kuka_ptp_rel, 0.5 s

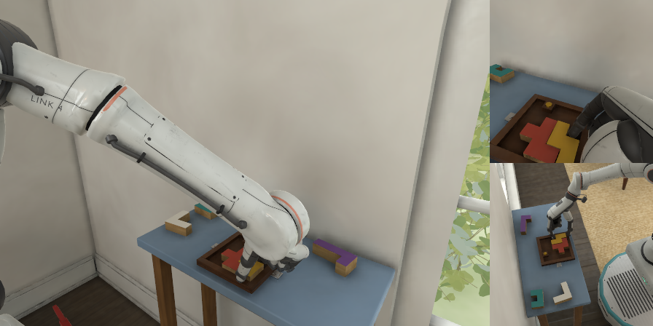R joints 52 16 114 41 64 -91, 509 -251 38, 7 45 -89, 99 -13 1, 37, tips 21 27 176, 21 107 178, 9 63 94, -14 59 84, -31 58 76. Torso joints 372. Camera -11 -526 485, 83 47 -32, 49 -87 -1

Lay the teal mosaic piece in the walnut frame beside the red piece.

PTP_REL {A1 -0.44, A2 -1.73, A3 0.40, A4 -0.25, A5 -0.39, A6 2.26}
GRIP(39.6)
SET_thumb({thumb_x -0.1, thumb_y -2.1, thumb_z 0.0})
SET_middle({middle_x 0.0, middle_y -1.1, middle_z 10.4})
SET_ring({ring_x 0.4, ring_y -0.5, ring_z 6.0})
SET_little({little_x -0.2, little_y -1.6, little_z 7.9})
